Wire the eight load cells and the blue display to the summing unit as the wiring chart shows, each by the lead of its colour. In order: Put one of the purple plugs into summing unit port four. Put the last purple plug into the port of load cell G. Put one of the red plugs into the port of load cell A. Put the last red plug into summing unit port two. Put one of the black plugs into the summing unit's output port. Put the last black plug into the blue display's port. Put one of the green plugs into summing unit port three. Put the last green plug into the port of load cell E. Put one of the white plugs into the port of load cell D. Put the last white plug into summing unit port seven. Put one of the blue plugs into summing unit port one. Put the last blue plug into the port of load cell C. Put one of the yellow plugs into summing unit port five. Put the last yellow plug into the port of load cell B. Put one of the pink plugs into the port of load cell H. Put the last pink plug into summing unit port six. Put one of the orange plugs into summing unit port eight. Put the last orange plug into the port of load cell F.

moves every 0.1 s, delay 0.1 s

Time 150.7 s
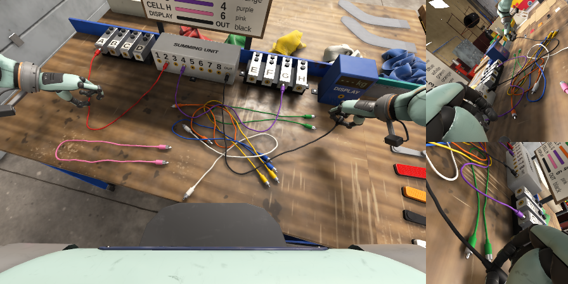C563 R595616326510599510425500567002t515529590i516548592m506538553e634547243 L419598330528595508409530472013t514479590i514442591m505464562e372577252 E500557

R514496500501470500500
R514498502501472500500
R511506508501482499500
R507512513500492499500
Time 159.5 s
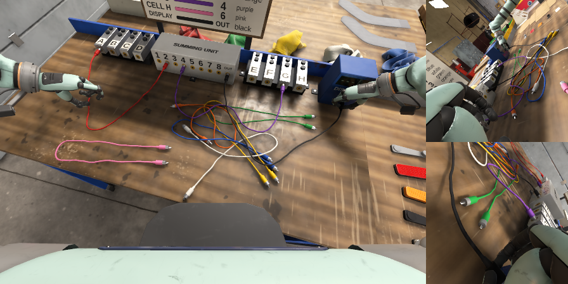C563 R607624346503599515403500524002t518528590i515548592m506538553e624570265 L419598329528596508409530472013t514479590i514442591m505464562e372577252 E500557

hold
hold
hold
hold
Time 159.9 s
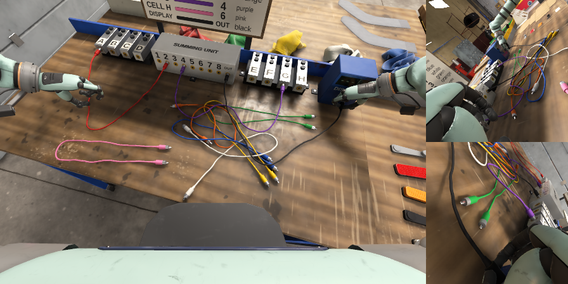C563 R607624346503599515403499524002t518528590i515547592m506538553e624570265 L419598329528596508409530472013t514479590i514442591m505464562e372577252 E500557

hold
hold
hold
hold
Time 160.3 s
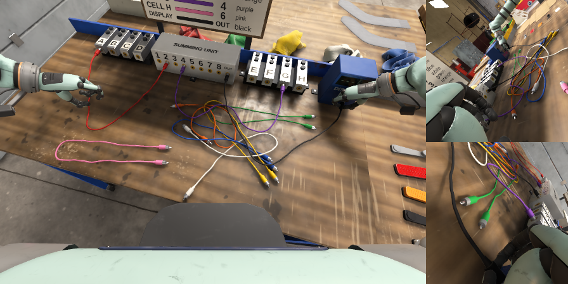C563 R607624346503599515403499524002t518528590i515547592m506538553e624570265 L419598329528595508409530472013t514479590i514442591m505464562e372577252 E500557

hold
R499498503
R498497507
R500496507502500499500
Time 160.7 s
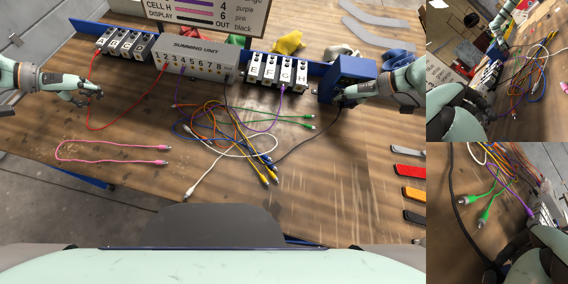C563 R606624348503599515403499524002t518528590i515547592m506538553e624570266 L419598330528596508409530472013t514479590i514442591m505464562e372577252 E500557

R504496506503500499500
R506497507502500499500
R507498509
R506500508t498518488
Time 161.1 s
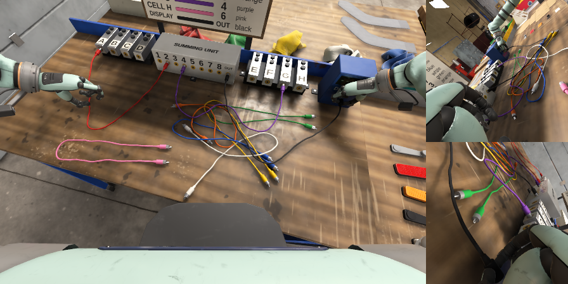C563 R608623351504598518403500524002t520529590i515548592m506538553e623571269 L420598330529595509409530472013t514479590i514442591m505464562e372577253 E500557

hold
hold
hold
hold
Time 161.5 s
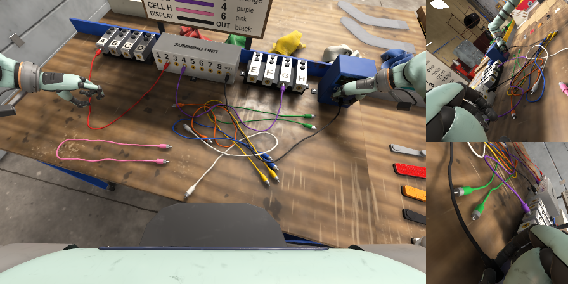C563 R608623352506598520403500524002t520529590i515548592m506538553e623571270 L420598330529595509409530472013t514479590i514442591m505464562e373577254 E500557

hold
hold
hold
hold
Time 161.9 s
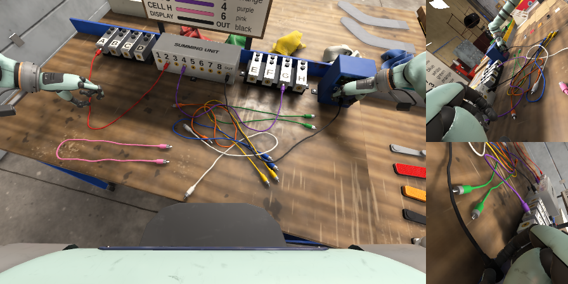C563 R608623352506598521403500525002t520529590i515548592m506538553e623572269 L420598330529595509409530472013t514479590i514442591m505464562e373577254 E500557

hold
R504499501
R504498500
R505499502
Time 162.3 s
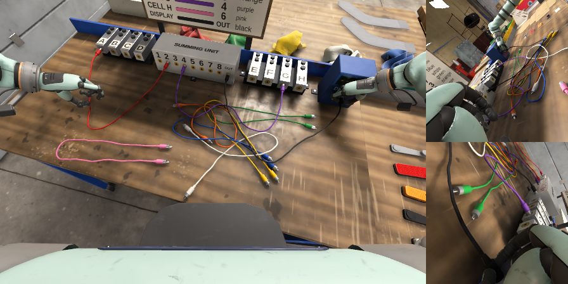C563 R608623352506598521403500524002t519529590i515548592m506538553e623571269 L420598330529595509409530472013t514479590i514442591m505464562e372577253 E500557

R506499505
hold
R506500505
hold
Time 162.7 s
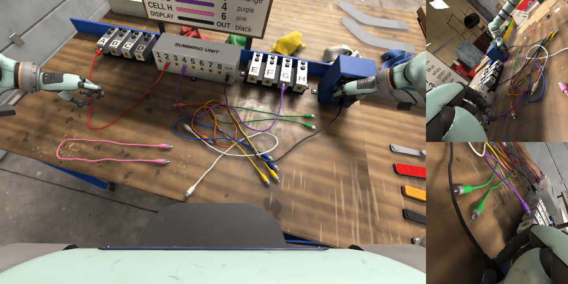C563 R609623352506598521403501525002t519529590i515549593m506538553e623571270 L420598330529595509409530472013t514479590i514442591m505464562e373577254 E500557

hold
R505500504
hold
hold
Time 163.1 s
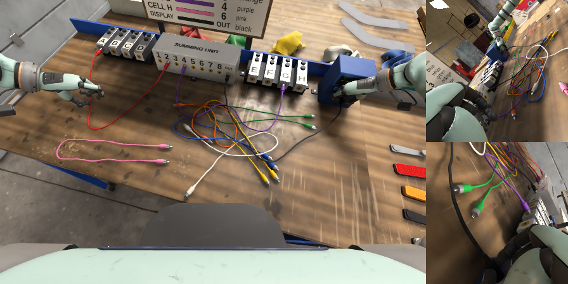C563 R609623352506597521403501525002t519529590i515549593m506538553e623571270 L420598330529595509409530472013t514479590i514442591m505464562e373577254 E500557

hold
hold
hold
R504500502
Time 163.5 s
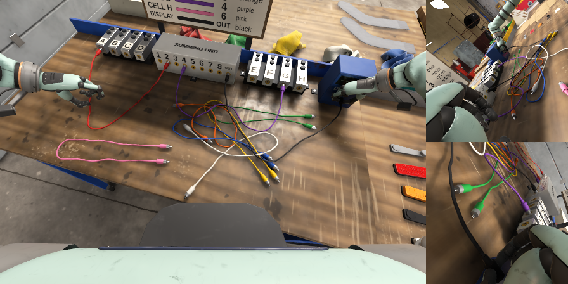C563 R609623352506597521403501525002t519529590i515549593m506538553e623571270 L420598330529595509409530472013t514479590i514442591m505464562e373577254 E500557

R503499500
R503498498
R502498496
hold
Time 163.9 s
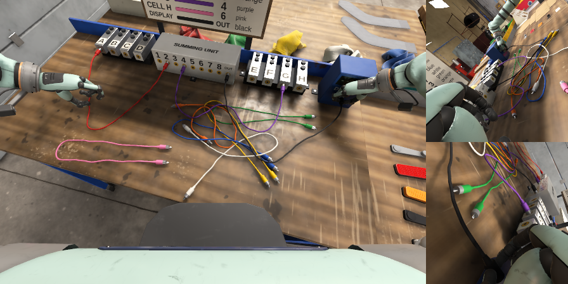C563 R608623351506598521403501525002t518529590i515549593m506538553e623571267 L419598330529595508409530472013t514479590i514442591m505464562e372577253 E500557

hold
hold
hold
hold
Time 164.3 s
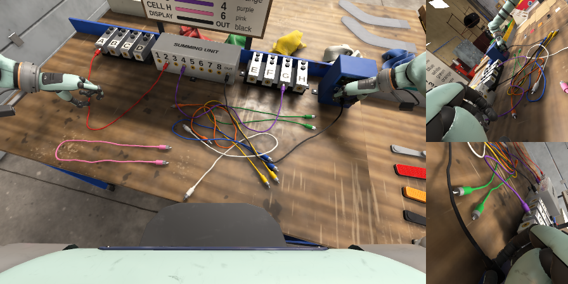C563 R608623350506598519403501524002t517529590i515549593m506538553e623571267 L419598329529595508409530472013t514479590i514442591m505464562e372577252 E500557

hold
hold
Rt500511494i502488492
Rt500501500i500498500
Rt500499500i499501500
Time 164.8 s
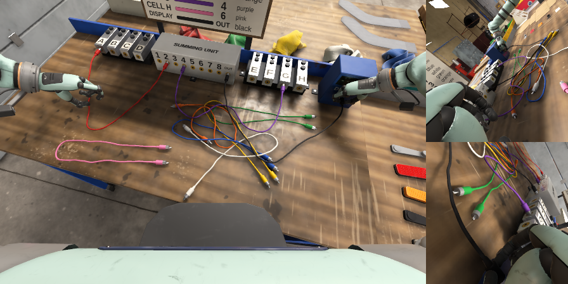C563 R608622350506598519403501524002t517528590i518548593m506538553e623571267 L419598329529595508409530472013t514479590i514442591m505464562e372577252 E500557

Rt500499500i497502500
Rt500498500i499502499
Rt500497500
R500499499t499494500i499505499m500499503
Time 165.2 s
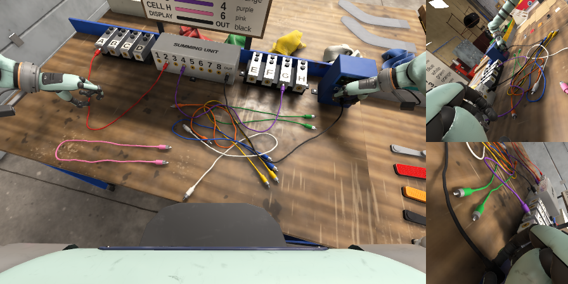C563 R608622350505598518403500524006t517527590i515552593m506538553e623571268 L419598330528595508409530472013t514479590i514442591m505464562e372577252 E500557

Rt499497500i499505498m500500505
Ri499503499m500500505
Rt499501500m500500505
R500494497i500499500m500500504
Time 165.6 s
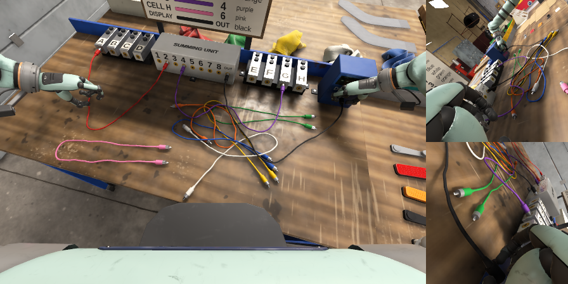C563 R608622350505598518403500524011t516523590i514556592m506538557e623570268 L419598330528595508409530472013t514479590i514442591m505464562e372577252 E500557

R498483493499500501500t499501500m500499504
R495474484495501502500t499498500i500502500
R491471472487503504500t499497500e511476489
R487476470485510505500e512474486
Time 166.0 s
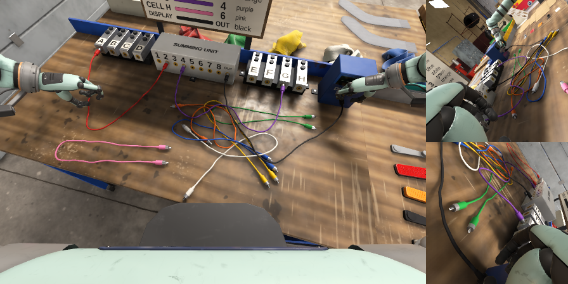C563 R606615345503599513403500525011t515523590i514556592m506537562e625567265 L419598329528596508409530472013t514479590i514442591m505464562e372577252 E500557

R484488481490521504500m500500501
R483498492496528502500
R484502497499531501500
R484503498500532501500
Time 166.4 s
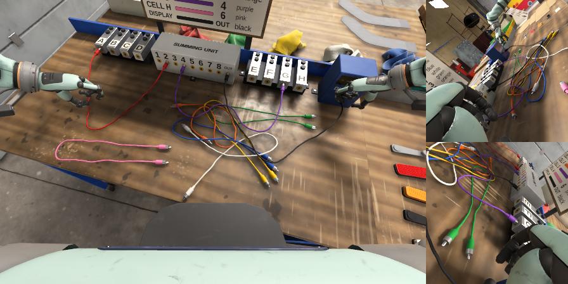C563 R600611338501600500417501556014t514521590i514558592m506537562e630557257 L419598329528595508409530472013t514479590i514442591m505464562e372577252 E500557

R483503498500532501500
R483503498500531501500
R483502498501531500500
R483502499501531500500
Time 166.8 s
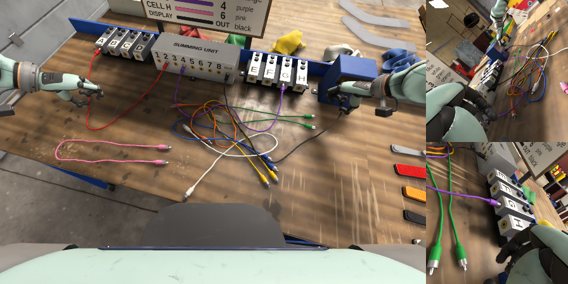C563 R593613338500600499452501588014t514521590i514558592m506537563e632551253 L419598330528596508409530472013t514479590i514442591m505464562e372577252 E500557

R483502499501531501500
R486502499501528501500
R490500500501522500500
R494499500500514500500
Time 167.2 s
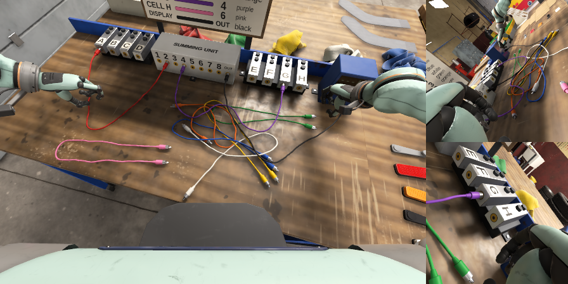C563 R586615337500600500493500600014t514521590i514558592m506537563e631553255 L419598330528596508409530472013t514479590i514442591m505464562e372577252 E500557

R497499499500506500500
hold
hold
R497509503
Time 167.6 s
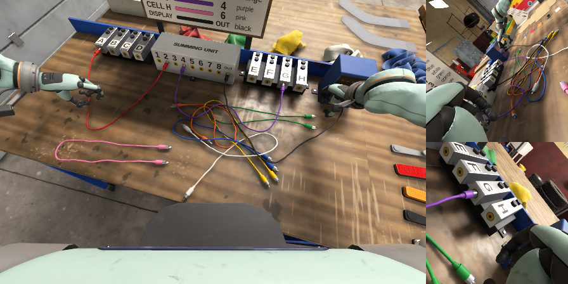C563 R585615338500600500502500600014t514521590i514558592m506537563e631556257 L419598329528595508409530472013t514479590i514442591m505464562e372577252 E500557

R494519507500501500500
R493524509
R493524509500501500500
R496519506
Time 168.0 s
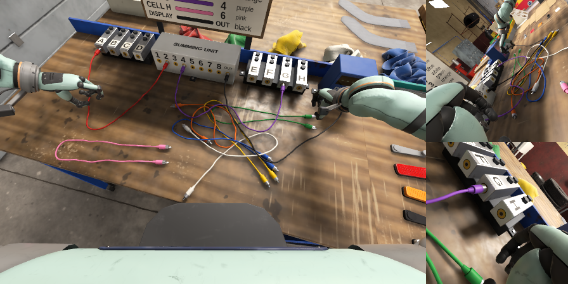C563 R582623341500600500503500600014t514521590i514558592m506537563e628563260 L419598330528596508409530472013t514479590i514442591m505464562e372577252 E500557

R498514502
R499511499
R500510499
R501508503
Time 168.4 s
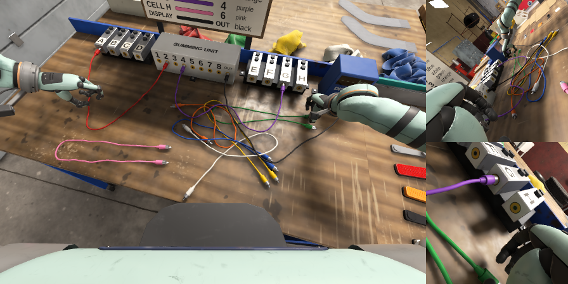C563 R582630342500600500503500600014t514521590i514558592m506537563e626569262 L419598329528595508409530472013t514479590i514442591m505464562e372577252 E500557

R501505507
R500502507
R500500504
hold
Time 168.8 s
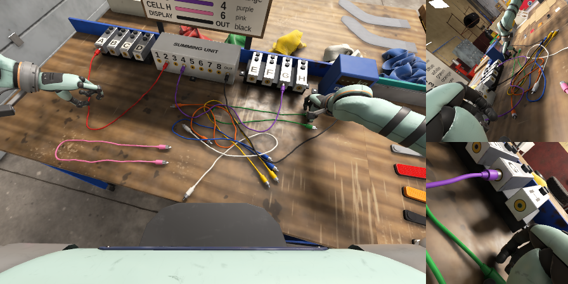C563 R582633345500600500503500600014t514521590i514558592m506537563e625572263 L419598329528595508409530472013t514479590i514442591m505464562e372577252 E500557

hold
hold
hold
hold
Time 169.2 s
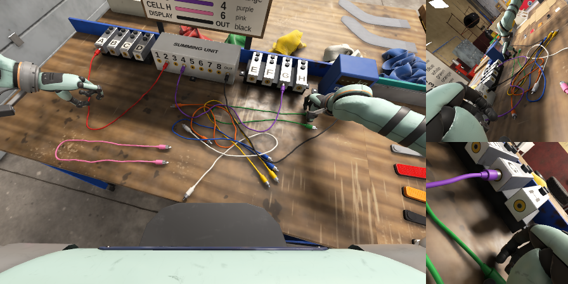C563 R582633345500600500503500600014t514521590i514558592m506537563e625572263 L419598329528595508409530472013t514479590i514442591m505464562e372577252 E500557

hold
hold
hold
R501499496500503500500
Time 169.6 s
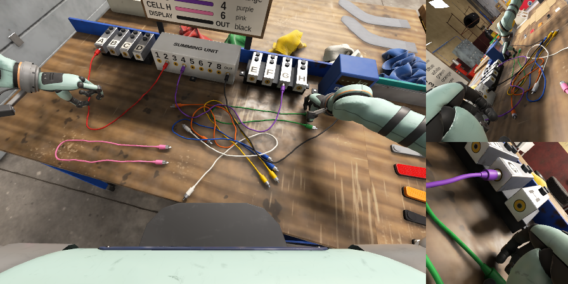C563 R582633345500600500503500600014t514521590i514558592m506537563e625572263 L419598329528595508409530472013t514479590i514442591m505464562e372577252 E500557

R502499493501505500500t500502500i500497500
Rt500505500i500495500
R500498498500501500500
Ri501495500
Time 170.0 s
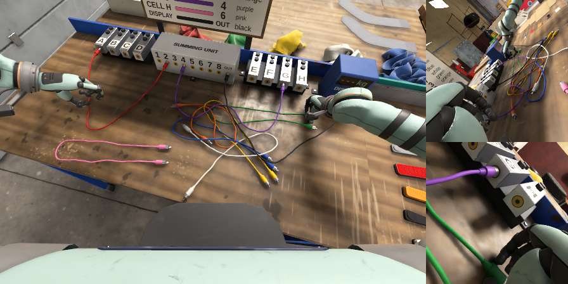C563 R582633344500600501508500600010t514523590i514555592m506537563e625572262 L419598329528595508409530472013t514479590i514442591m505464562e372577252 E500557

R500499499i501495500
Rt501502500i501495500
Rt500502500i500495500
Rt500498500i500499499
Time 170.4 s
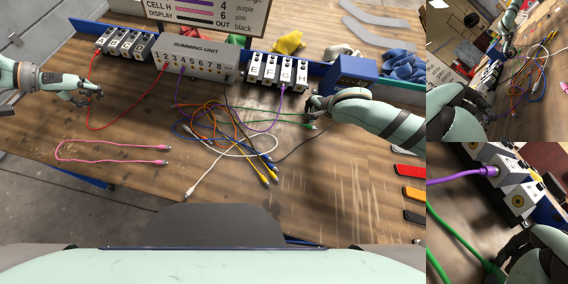C563 R582633344500600500508500600005t515526590i515550592m506537563e625572262 L419598329528595508409530472013t514479590i514442591m505464562e372577252 E500557

Rt500506497i501493496m500500499
Rt502514492i503486490m500500497
Rt503520488i504483487
Ri504483488m500500497
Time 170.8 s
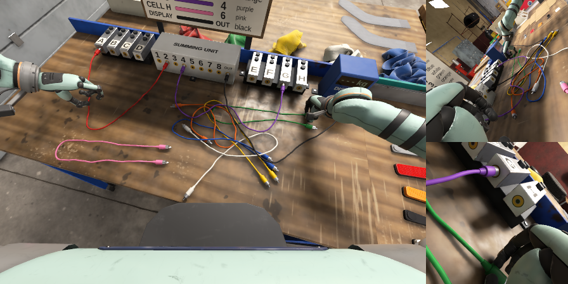C563 R582633344500600500508500600003t515527590i516548591m506537561e625572262 L419598329528595508409530472013t514479590i514442591m505464562e372577252 E500557

Rt503520488i504481487m500500497
Rt502520488
Rm500500497
hold
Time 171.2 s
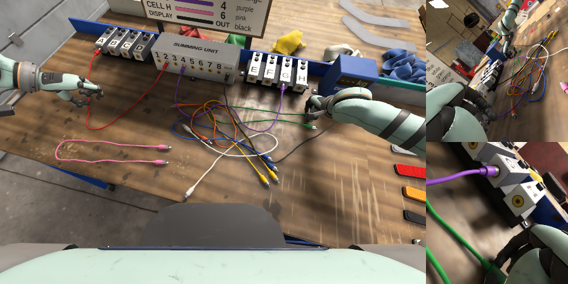C563 R582633344500600500508500600002t515527590i515548592m506537558e625572262 L419598329528595508409530472013t514479590i514442591m505464562e372577252 E500557

R500497499
R500489499m500500498
R500478499
R500465499500499500500
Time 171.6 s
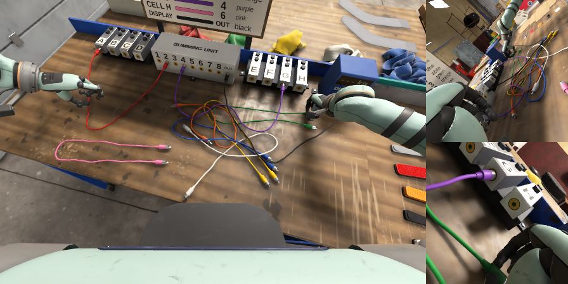C563 R582630343500600500508500600002t515528590i515548592m506537555e625571262 L419598329528595508409530472013t514479590i514442591m505464562e372577252 E500557

R500453499500498498500m500501498
R497444498500493495500
R493439496499488491500
R491436495500485489500
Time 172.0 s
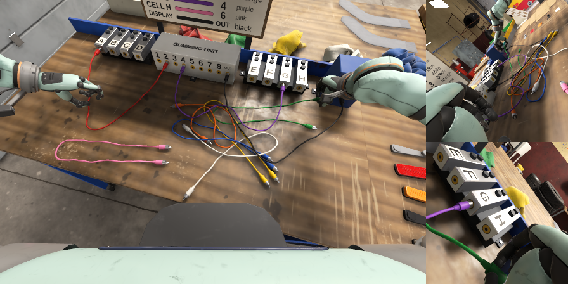C563 R581609343505600501501499600002t515528590i515548592m506538553e628560263 L419598329528595508409530472013t514479590i514442591m505464562e372577252 E500557

R491435495501483488500
R491435495501483488500
R490435495502484488500
R490435494503485487500
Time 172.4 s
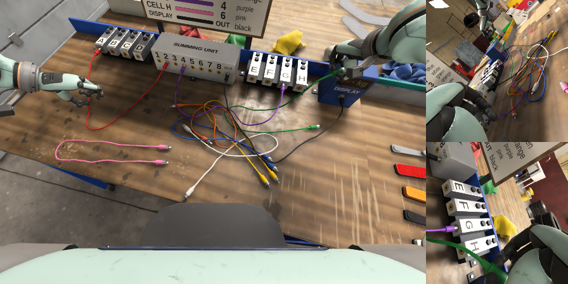C563 R578581341523597506476499597002t515528590i515548592m506538553e628546265 L419598329528595508409530472013t514479590i514442591m505464562e372577252 E500557

R490437494504487487500
R491442494504490488500
R492448494504493489500
R492452495505495489500
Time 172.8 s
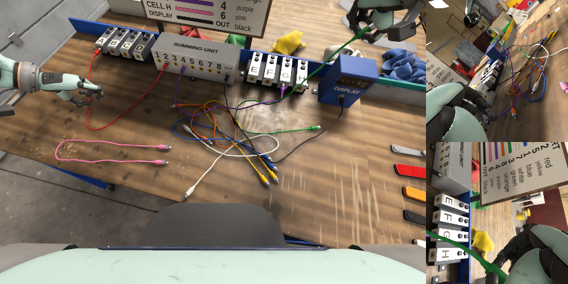C563 R574555340538591517459500591002t515528590i515548592m506538553e626535269 L419598329528596508409530472013t514479590i514442591m505464562e372577252 E500557

R492454495505496489500
R491456495505498489500
R491455495506499489500
R491455494506499489500
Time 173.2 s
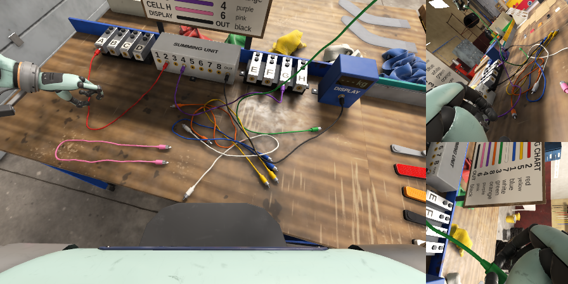C563 R571535338552581526455500589002t515528590i515548592m506538553e621527274 L419598329528596508409530472013t514479590i514442591m505464562e372577252 E500557

R491456494506500489500
R491456494506501488500
R491456494506500488500
R492456494506500489500
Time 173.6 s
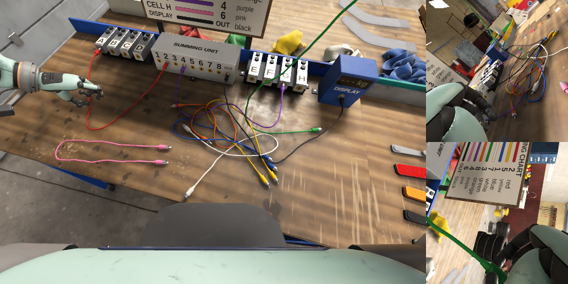C563 R567516336565568533455500589002t515528590i515548592m506538553e614516279 L419598329528596508409530472013t514479590i514442591m505464562e372577252 E500557

R492456495506500489500
R492455495506500488500
R492456494506500488500
R492456494506500489500e482475497
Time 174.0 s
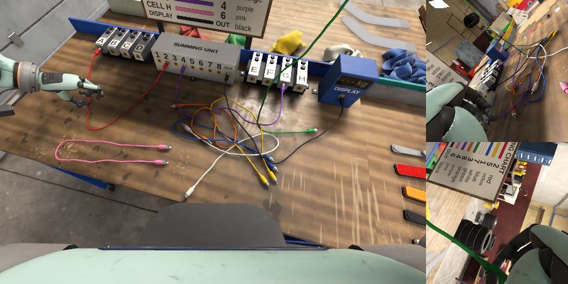C563 R564496335576553538455500589002t515528590i515547592m506538553e605505281 L419598329528595508409530472013t514479590i514442591m505464562e372577252 E500557

R492456494507500489500e483475494
R493456494507500488500e483477493
R493457495506500489500e482482497
R494457495505500490500
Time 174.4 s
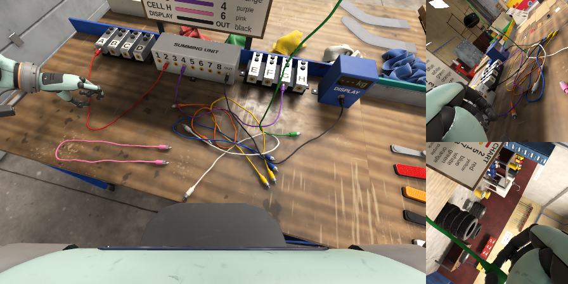C563 R560477333583536542455500589002t515528590i515547592m506538553e598494279 L419598329529595508409530472013t514479590i514442591m505464562e372577252 E500557

R496460496505499491500
R498467497504499493500e487490498
R499474497503500495500
R500478497503500496500
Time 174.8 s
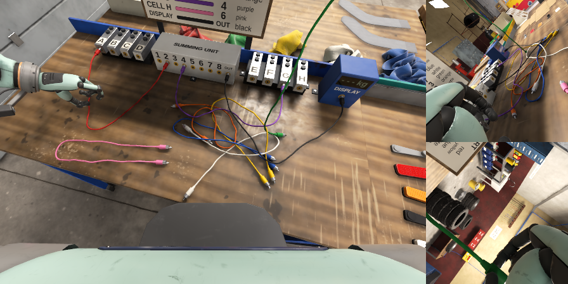C563 R558460332587524544455501589002t515528590i515547592m506538553e590488278 L419598329529595508409530472013t514479590i514442591m505464562e372577252 E500557

R500480498502500497500
R501480498502500497500
R500479498502500497500
R501479498502500497500
